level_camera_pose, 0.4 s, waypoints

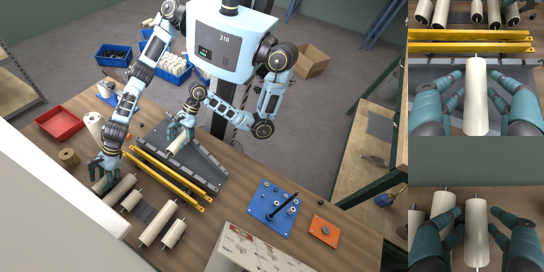R -329 751 327, -32 82 -47, -83 0 56, 49, tips 19 -33 131, 19 32 131, -19 28 135, -19 -27 135. L -59 701 491, -33 81 -48, -83 0 56, 48, tips 19 32 131, 19 -32 131, -19 -28 135, -19 28 135. Base. Camera 1555, 6 80 60, 100 -7 0
R418688332468582453417500556049t500500500i500500500m500500500r500500500 L485675373467581452417500556048t500500500i500500500m500500500r500500500 B500500500

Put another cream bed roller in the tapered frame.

Rm500489498r500510499 L485681373467580451417500556048t500501499m500510499r500490499
